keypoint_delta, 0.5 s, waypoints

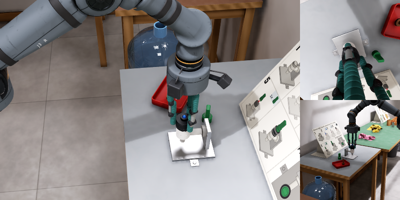R 85 822 721, 0 100 0, -48 0 88, 41. Camera 936, 0 72 69, 100 1 0

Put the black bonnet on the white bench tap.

R500501500507500491493500509
